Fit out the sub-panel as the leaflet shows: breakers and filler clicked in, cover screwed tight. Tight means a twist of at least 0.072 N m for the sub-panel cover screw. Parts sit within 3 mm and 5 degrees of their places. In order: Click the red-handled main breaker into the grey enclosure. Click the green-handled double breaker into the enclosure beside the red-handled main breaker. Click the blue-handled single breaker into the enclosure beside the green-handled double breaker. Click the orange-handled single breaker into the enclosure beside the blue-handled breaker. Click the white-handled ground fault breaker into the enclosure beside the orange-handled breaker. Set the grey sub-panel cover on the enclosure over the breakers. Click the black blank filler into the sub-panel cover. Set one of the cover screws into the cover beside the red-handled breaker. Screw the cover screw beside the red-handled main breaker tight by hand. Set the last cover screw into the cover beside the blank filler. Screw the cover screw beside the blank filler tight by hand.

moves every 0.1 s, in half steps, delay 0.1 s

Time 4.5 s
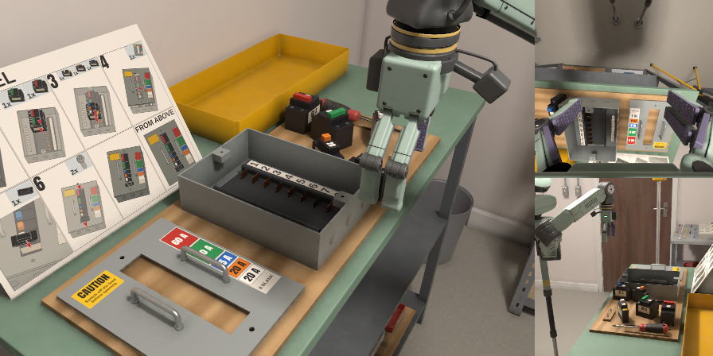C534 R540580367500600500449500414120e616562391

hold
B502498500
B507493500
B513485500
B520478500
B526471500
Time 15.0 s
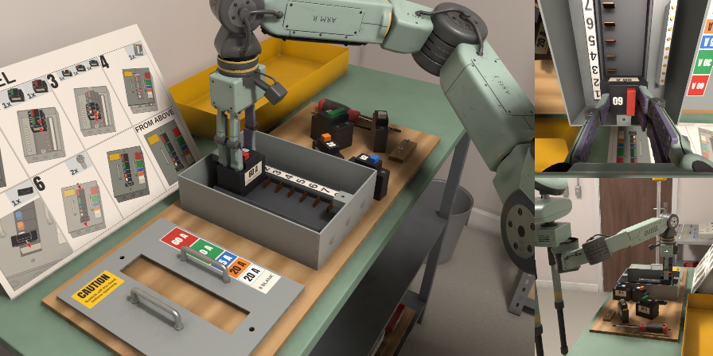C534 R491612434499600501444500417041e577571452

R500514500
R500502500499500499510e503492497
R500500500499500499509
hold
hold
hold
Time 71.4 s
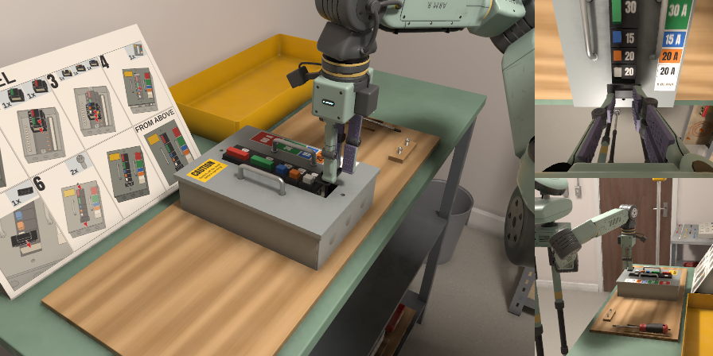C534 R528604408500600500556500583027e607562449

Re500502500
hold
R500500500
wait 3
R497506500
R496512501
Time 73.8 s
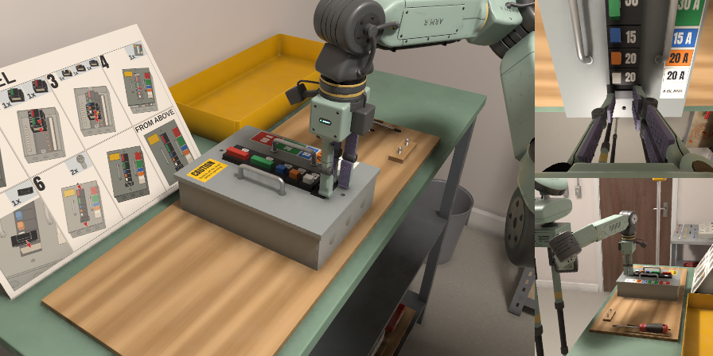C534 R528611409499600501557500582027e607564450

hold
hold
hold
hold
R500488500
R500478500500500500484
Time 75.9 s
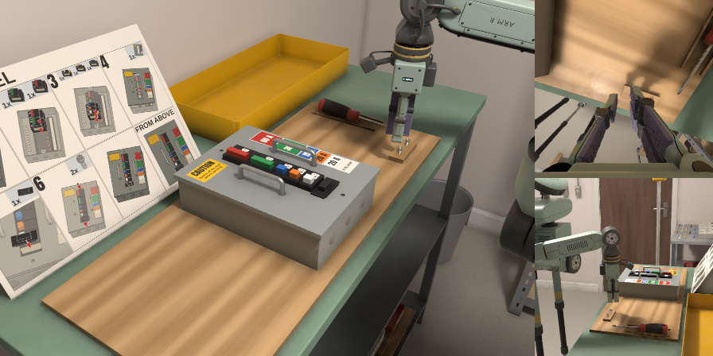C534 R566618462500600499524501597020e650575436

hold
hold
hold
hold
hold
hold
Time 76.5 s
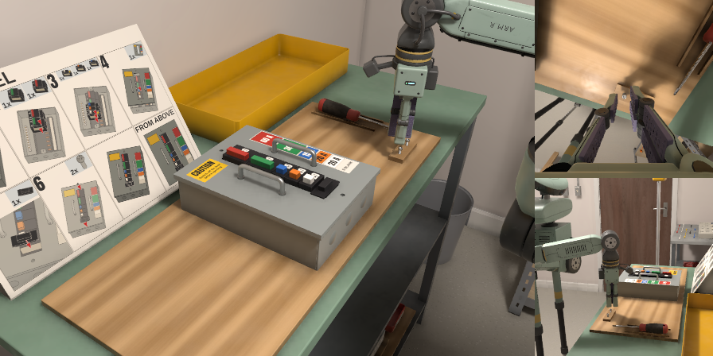C534 R568620464500600500523500597020e651577435

R499512501
R500524503
R500526503
R500522500
R499516499
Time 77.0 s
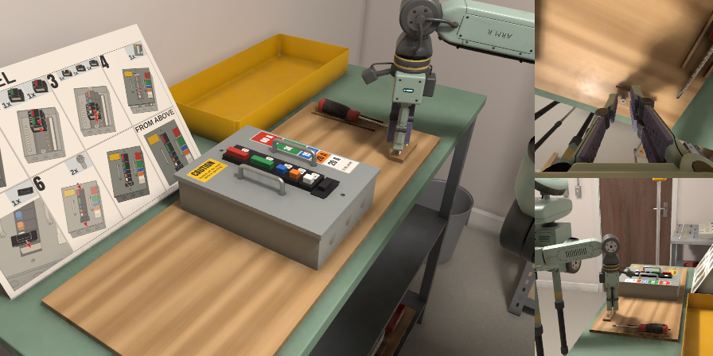C534 R568624464500600500523500597020e652578436

R500510500
hold
hold
R500500500501500501487
hold
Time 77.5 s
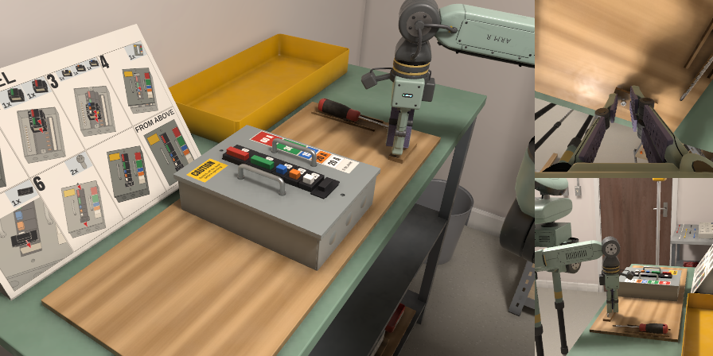C534 R568626464500600500523500597020e652579436

R500500500500500500500
hold
hold
hold
hold
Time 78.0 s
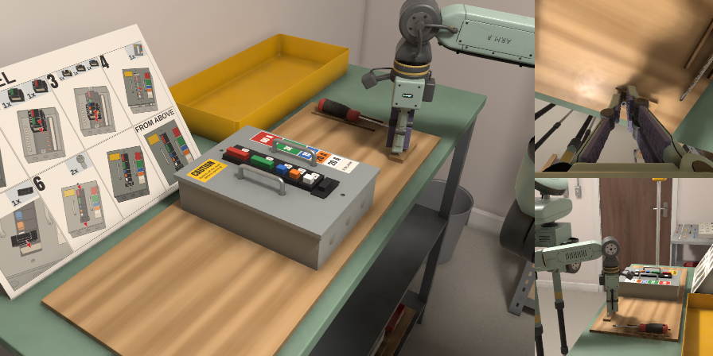C534 R568626464500600500523500597008e652580436

hold
R500484500
R500464500
R500434500
R497412497
R483408494500498500500
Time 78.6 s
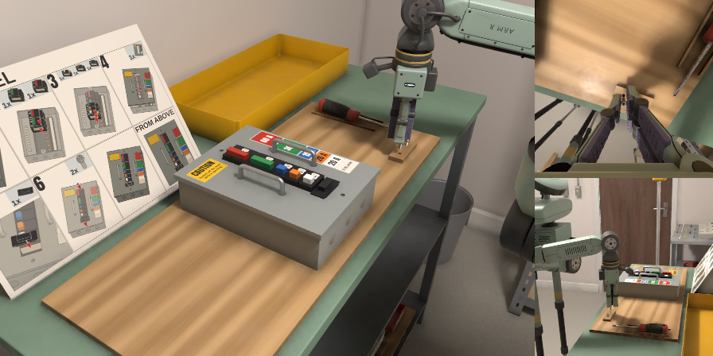C534 R568619464500600500523500597008e651576435

R462418490500494500500
R426446481499490499500
R398472473499488499500e416478546
R381492467500486500500e402498557
R377500466500486500500e394502553
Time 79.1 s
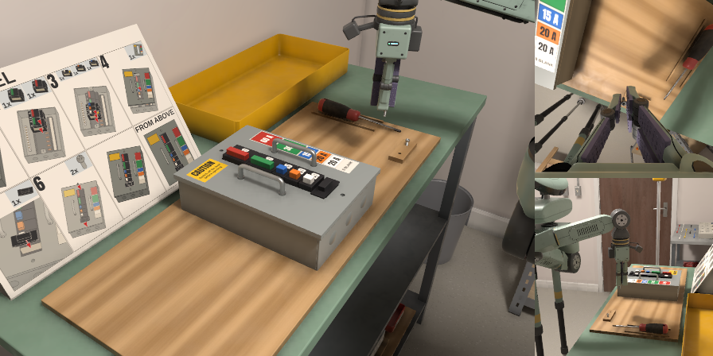C534 R553601460500600500516500599008e637566440

R372502464500486500500
R374500463501484501500
R375500464501484501500
R377502466500486503500
R372502464500484503500
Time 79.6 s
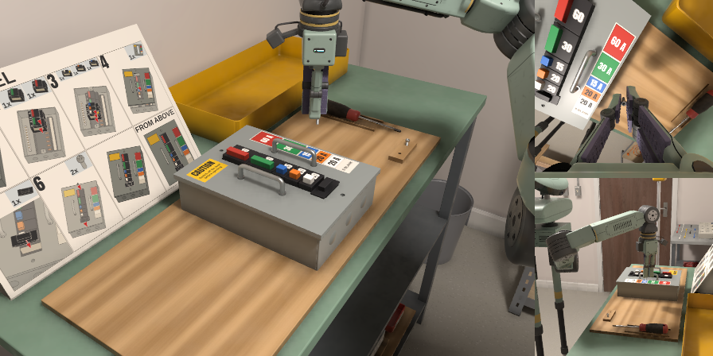C534 R520601451501600500503500600008e607563450

R372500464500484503500
R378500467501486501500
R387502470501486501500
R412510475501490501500
R445518485500494503500
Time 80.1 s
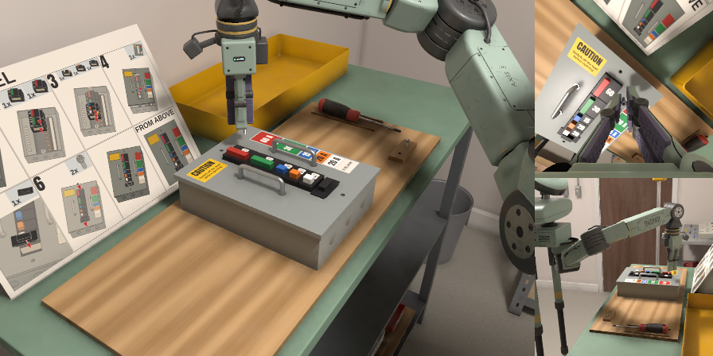C534 R488601441501600500489500599008e575562448

R474522495
R493524501
R500516503
hold
hold
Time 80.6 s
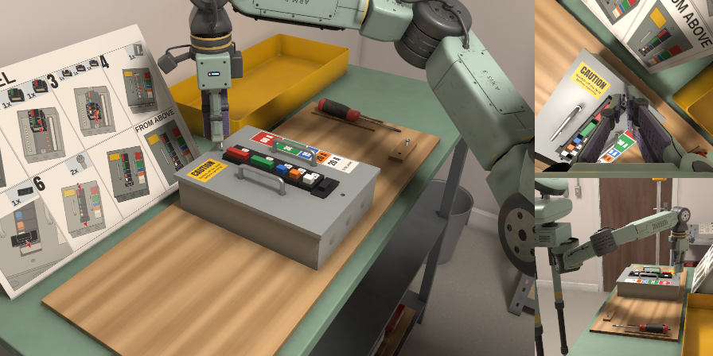C534 R481606439500600500487500599008e568565447

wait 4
R500502500
R499506501
R499508501
R499510499
R500510500
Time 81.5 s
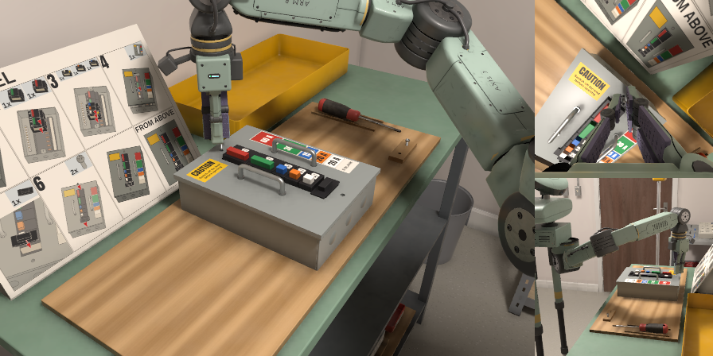C534 R480607439500600500487500599008e568565448

R500510500
R500512500
R500512500
R500512500
R500512500
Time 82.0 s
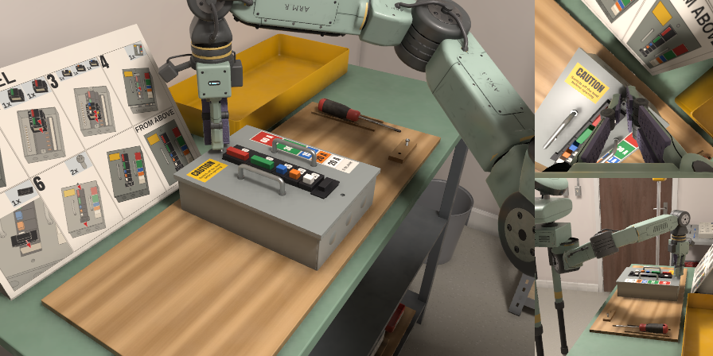C534 R480610439500600500487500599008e569567448

R500510500
R500510500
R500500500
hold
hold
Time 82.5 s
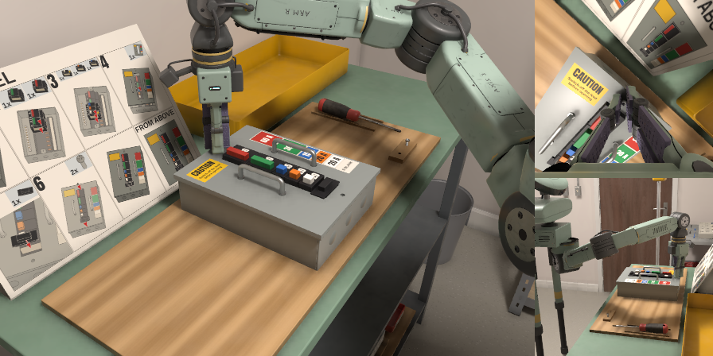C534 R480611439500600500487500599008e569567449

hold
hold
hold
R500500503500546500500
R501500507500594500500
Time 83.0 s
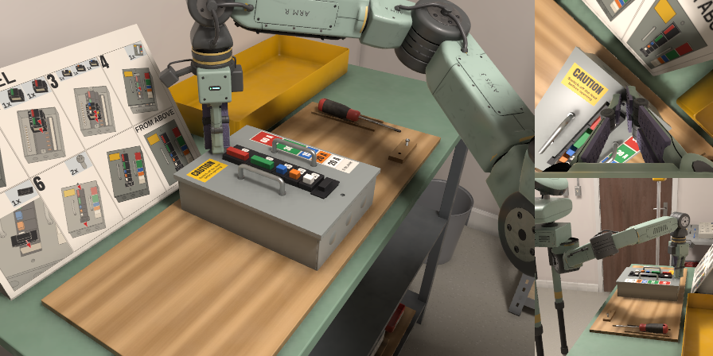C534 R480611439500600500490500599008e569567449

R504500507500614500500e504494499
R504500507500608500505e501500501
R503500503500568500500e500498500
R501500501501528499500
hold
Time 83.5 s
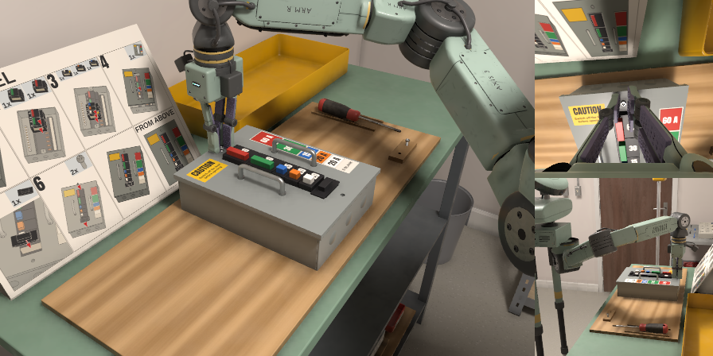C534 R481611440500600500565500576013e570565448

R500498500500492500500
R499494499500450500500
R499490496500406500500
R497490494500384500500
R499494493500382500487
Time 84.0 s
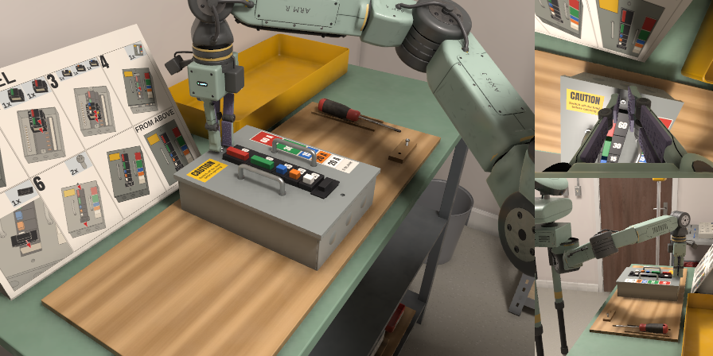C534 R481610440500600500526500597013e569567448

R500498492500380500500
R501502493500386500500
R503506497500428500500
R500508500
R500508500
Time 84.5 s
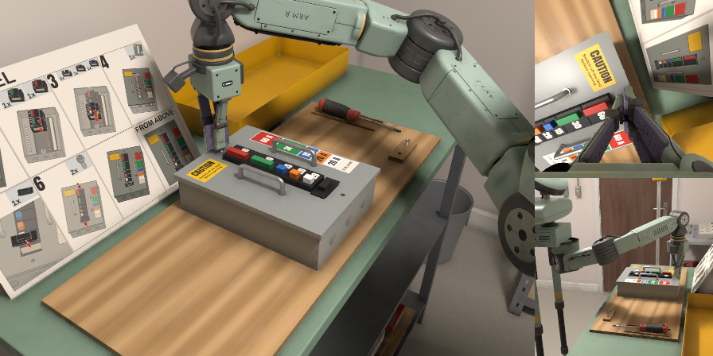C534 R481610439500600500444500583000e567573450

R500506500500500500500
R500508500
hold
hold
hold
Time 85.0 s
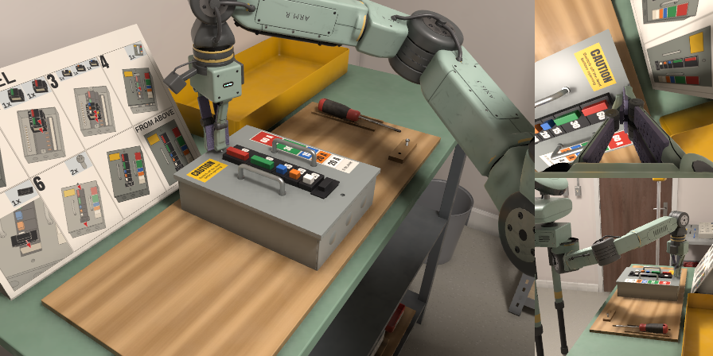C534 R481610439499600500443499582000e568573451

hold
R500500500499500499510
R500496500499500499507
hold
R500500500
R500504500
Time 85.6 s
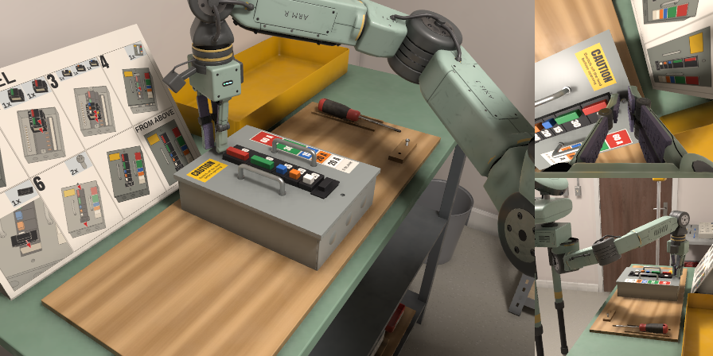C534 R481610439500600500443500582013e567573450

R500506500
R500506500
R500504500500500500495
hold
hold
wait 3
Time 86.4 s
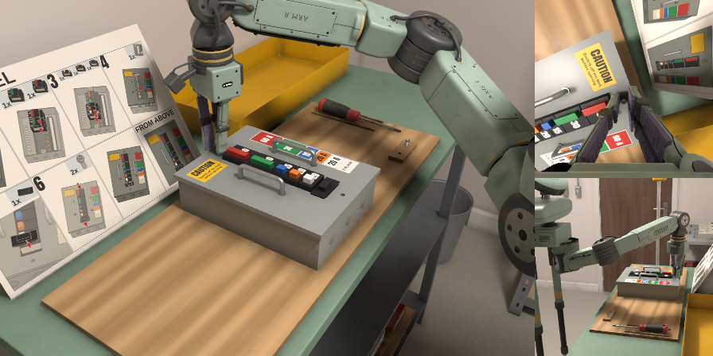C534 R481610439500600500443500582013e567573450

hold
hold
R500502500500508500500
R500502503500550500500
R499502504500594500500
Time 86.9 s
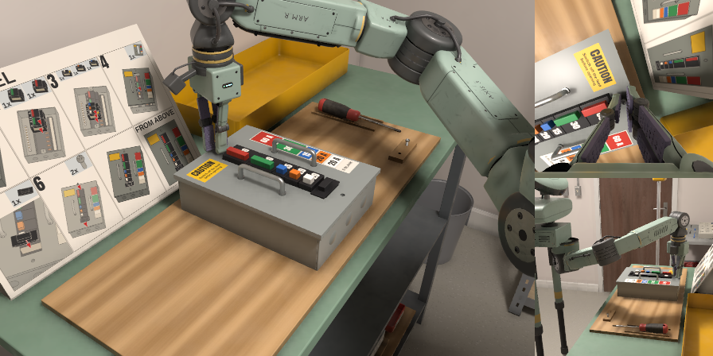C534 R481611439500600500445500583008e567573450

R499502507500618500500
R499502507500622500500
R501502507501620499500
R501502507501604499504
R500502503500522500500
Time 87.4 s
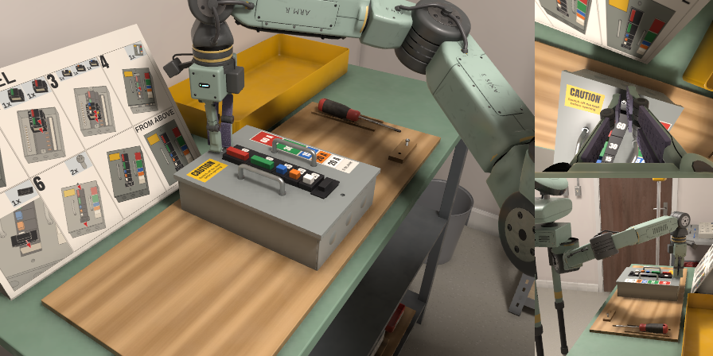C534 R481611440500600500538500592008e569567449

R499502499500436500500
R499500493500390500500
R500500492501380501500
R501500493501380501500
R501500496500388500496
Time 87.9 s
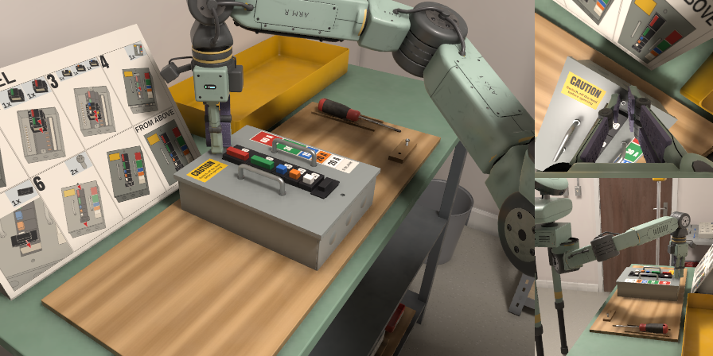C534 R481611439500600500494500600012e568570450

R500500497500428500500
R500500497500472500500
hold
R500500500500508500500
R499500501500550500500
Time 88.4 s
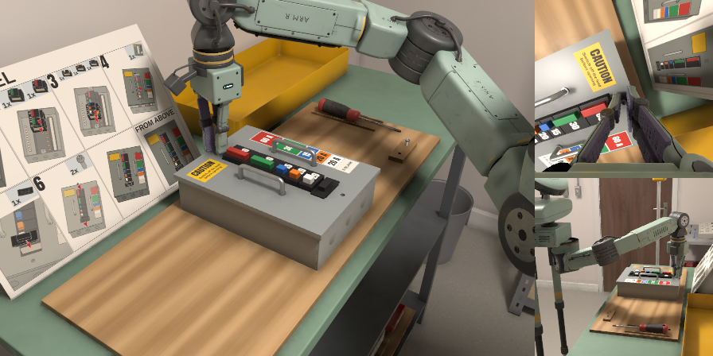C534 R481611439500600500443500582008e568573451

R499500504500594500500
R499500507500616500500
R499500507500622500500
R501500507500622500500
R501500507500604500505
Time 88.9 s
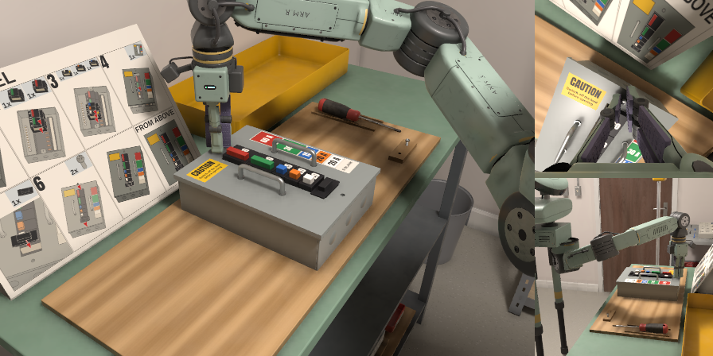C534 R481611440500600500518500598008e569568449

R500500503500524500500
R499500499500436500500
R497500494500388500500
R499500493501380499500
R501500493500378500500
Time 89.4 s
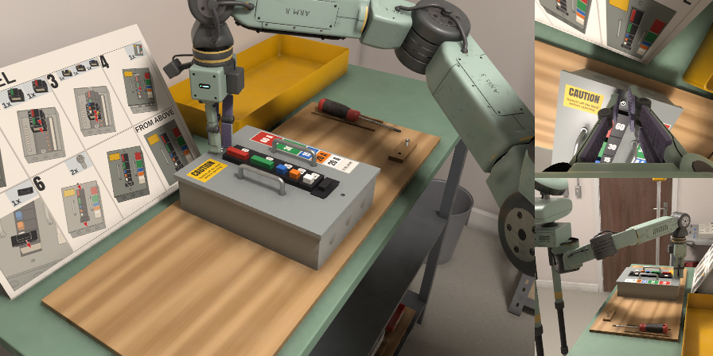C534 R481611440500600500516500599013e569568449

R503500494500386500495
R503500497500426500500
R500500497
R499500499500496500500
R499500499500508500500
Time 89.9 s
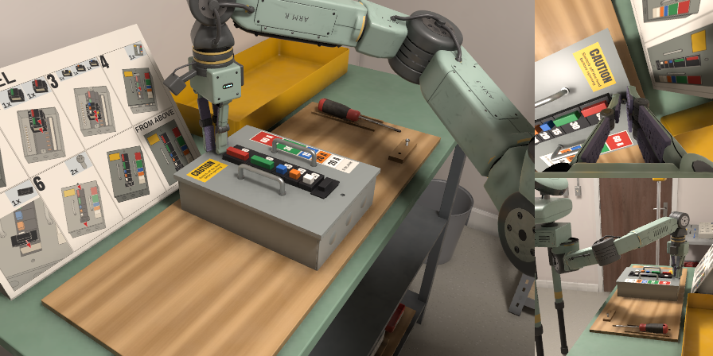C534 R481611439500600500444500583008e567573451

R499500501500548500500
R497500506500592500500
R499500507500616500500
R499500507500620500500
R501500507500622500500
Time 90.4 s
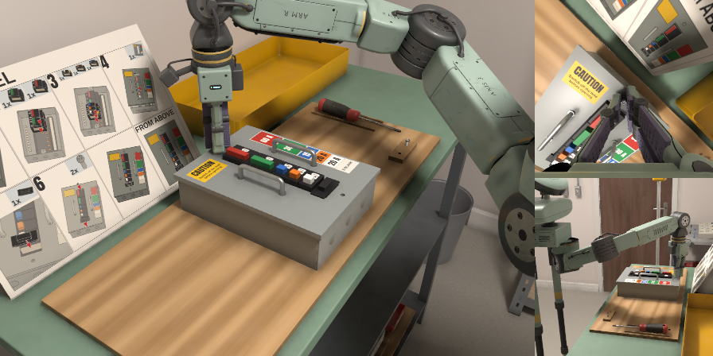C534 R481611439500600500495500600008e568570449

R501500507501606501505
R500500503503524500500
R499500499500434500500
R499500493500388500500
R500502494500378500500
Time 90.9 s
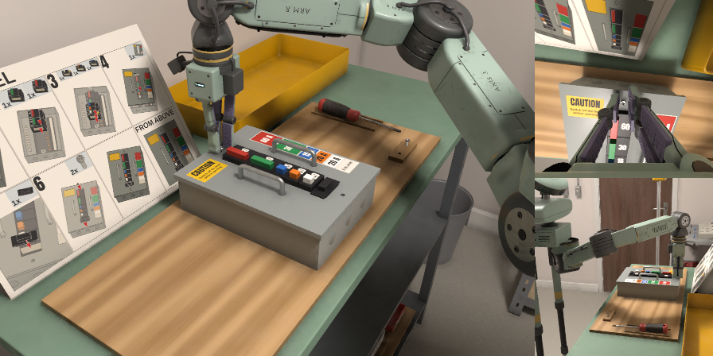C534 R481611440500600500537500593014e569567448

R501500493500380500500
R501500493500390500495
R501500496500428500500
R500500500500472500500
R500500500
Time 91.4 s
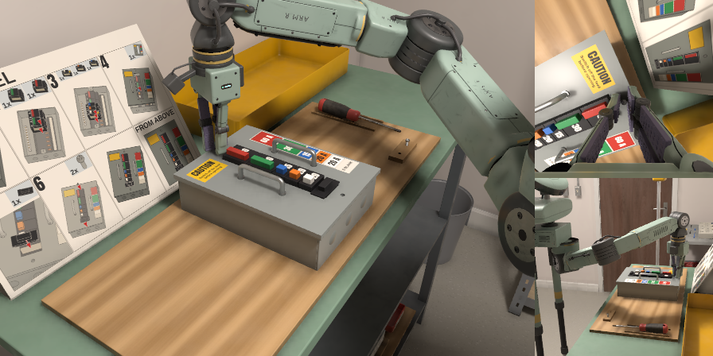C534 R481611439500600500445500584009e568573451

R500500500500508500500
R499500501500550500500
R499500504500594500500
R499500507500616500500
R499500507501620499500e504480493
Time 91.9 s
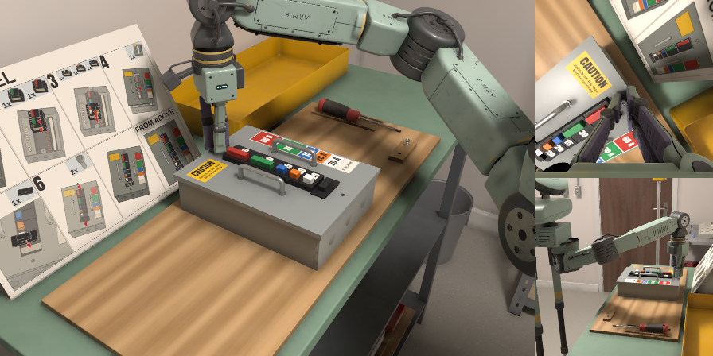C534 R481611439500600500474500597008e568571450

R501500507501620499500
R501500507500604500504
R500500503500522500500
R499500499501436501500
R499502493500390500500
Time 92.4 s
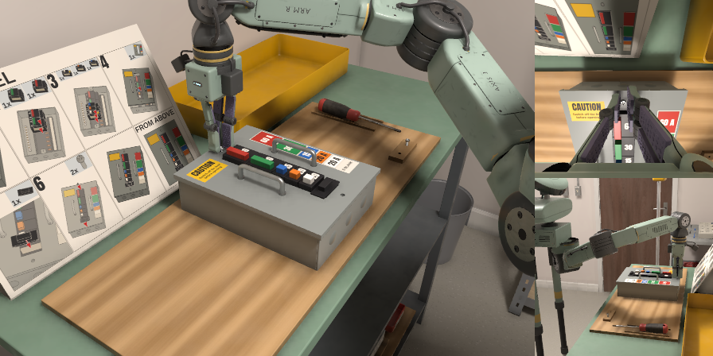C534 R481611440500600500552500585013e569567449

R500500492500380500500
R500500494500380500500
R500500494500386500500
R501500496500430500500
R501500499500474500500
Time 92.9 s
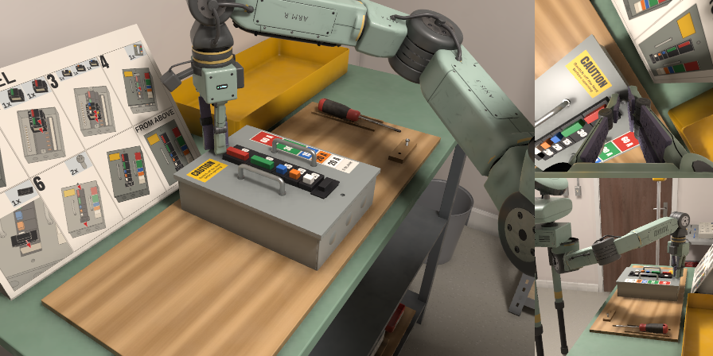C534 R481611439500600500453500588013e567573450

hold
hold
hold
R500500500500500500496
hold
hold
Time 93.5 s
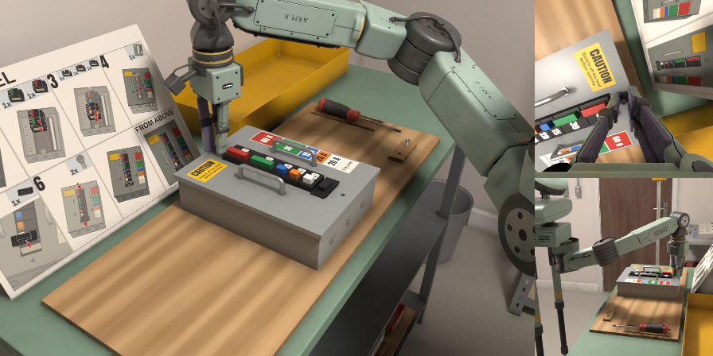C534 R481611439500600500443500582012e567574451

hold
R499500501500526500500
R496500504500574500500
R496500507500608500500
R497500509500618500500
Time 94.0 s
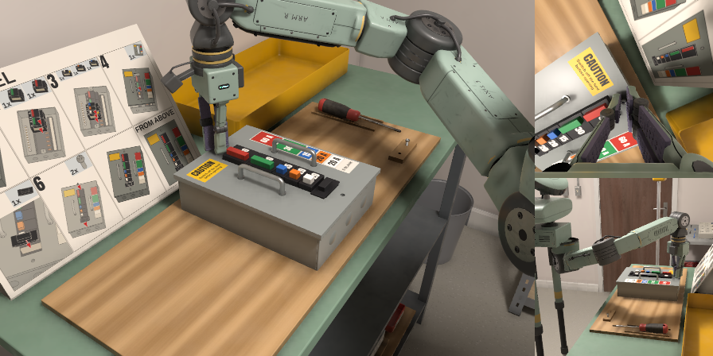C534 R481611439500600500465501593008e567572450

R500500508501618501500
R501500507503620500500
R500500506501568499504
R499500501500478500500
R497500497500406500500
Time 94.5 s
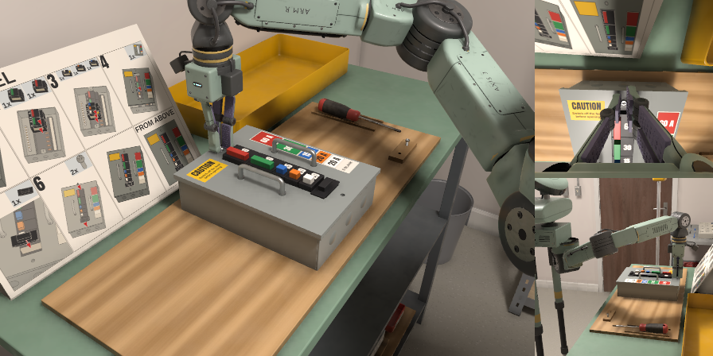C534 R481611440500600500555500583009e569566448

R499500493500380500500
R500500492500378500500
R501502493501380501500
R501502496500406500496
R501500499500454500500
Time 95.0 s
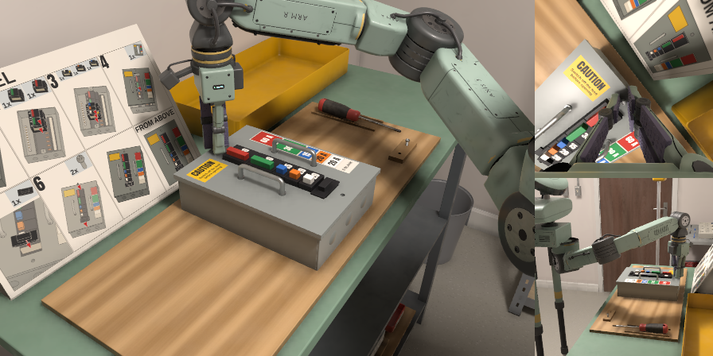C534 R480611439500600500461500592013e567572450

hold
hold
R499500504500528500500
R497500506500574500500
R499500507500608500500
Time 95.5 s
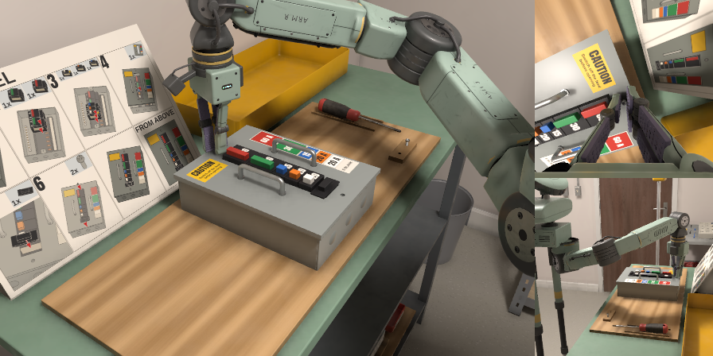C534 R481611439500600500449500586008e567573451

R499500507500620500500
R500500508500620500500
R501500507500620500500
R500500506501572499504
R499500501503476500500
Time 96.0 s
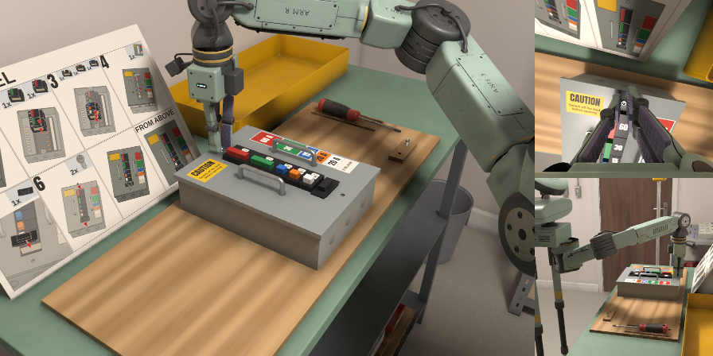C534 R481611440500600499548501588008e569567449

R499500496501406501500
R499500493500380500500
R499500493500380500500
R501500493500382500500
R503502494500408500496
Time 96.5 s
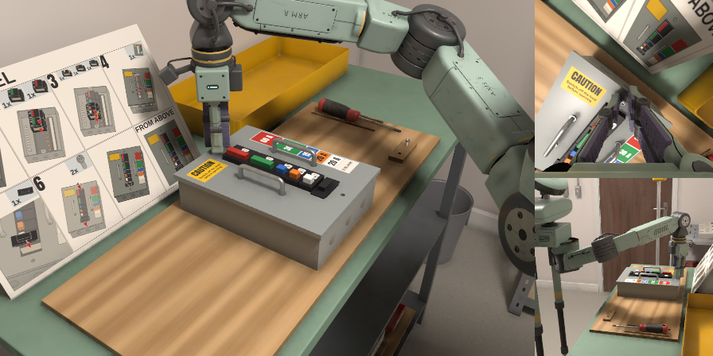C534 R480611439500600500482500598013e568571450

R501500499500454500500
hold
hold
R500500503500528500500
R497500506500574500500
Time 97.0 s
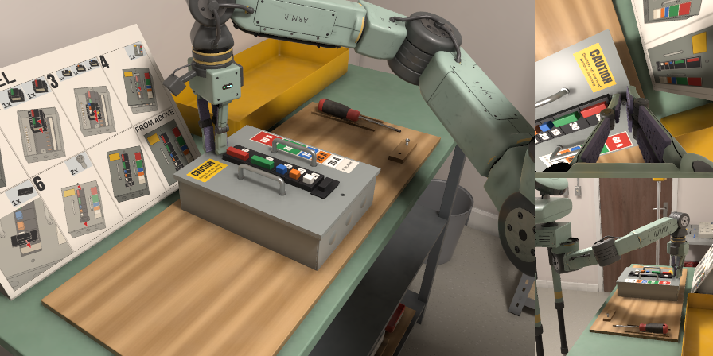C534 R481611439500600500443500582009e567574451

R499500507500608500500
R499500507501618499500
R500500508501620499500
R501500507500620500500
R500500506501568501504
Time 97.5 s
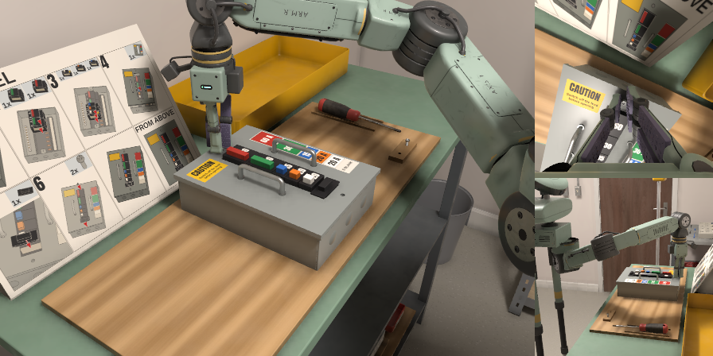C534 R481611440500600500528500596009e568568449

R499500501503476500500
R499500496501406499500
R499500493500382500500
R500500492500378500500
R501500493500378500500
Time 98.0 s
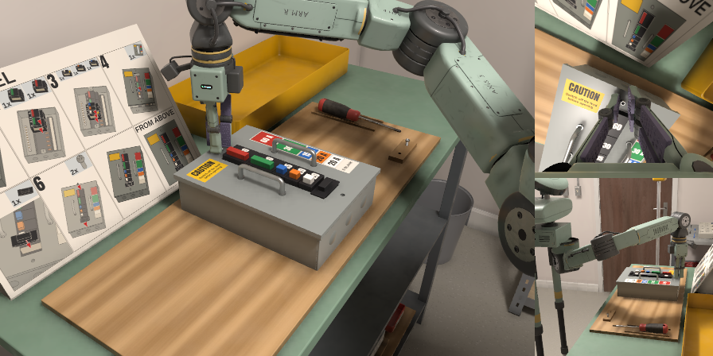C534 R480611440500600500505500600013e568569449

R501500496500406500496
R501500499500452500500
hold
hold
R500500503500526500500
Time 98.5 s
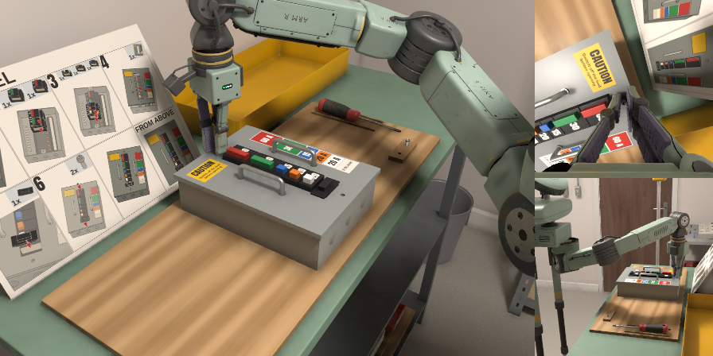C534 R481611439500600500443500582008e567573451

R497500506500572500500e500492497
R499500507500606500500
R499500507500620500500
R500500508500620500500
R501500507500624500500
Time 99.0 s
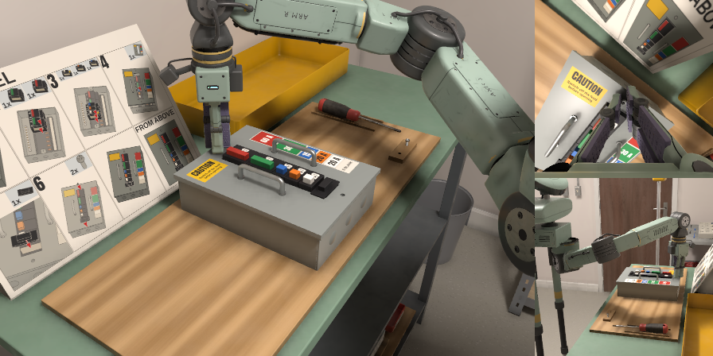C534 R481611439500600500505500600008e568570450

R500500506501568499504
R499500501503478500500
R497500497501406501500
R499500493500382500500
R501500493500380500500
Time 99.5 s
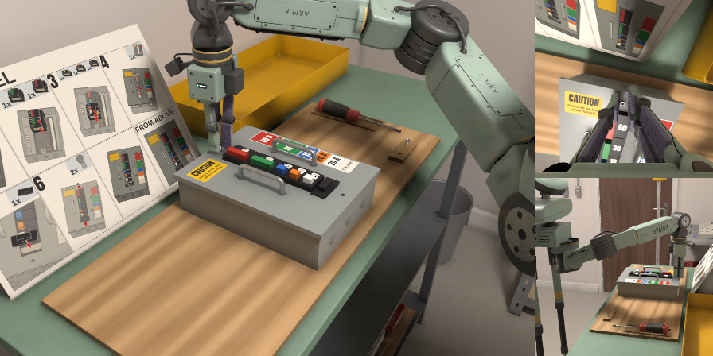C534 R480611440500600500526500596013e569569449

R501500493500380500500
R501500496500404500500
R500500497500452500500
hold
hold
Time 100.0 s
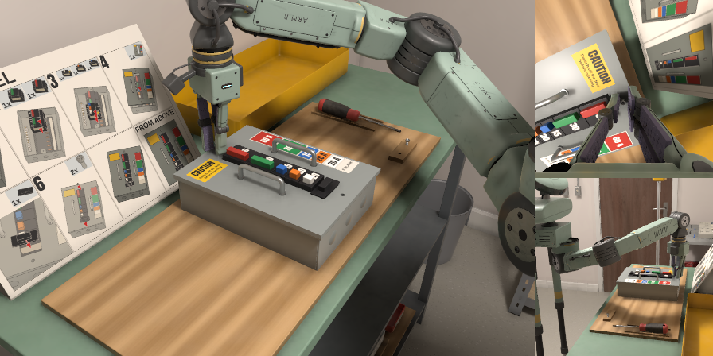C534 R481611439500600500444500583013e567574451

hold
hold
R500500500500500500496
hold
hold
hold
